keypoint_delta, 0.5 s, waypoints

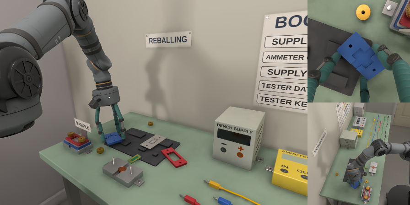R -177 361 690, 11 99 -8, -91 7 -42, 82. Base. Camera 384, -1 31 95, 100 4 0

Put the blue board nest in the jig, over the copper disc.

R501485498495500499504500502 B500500500
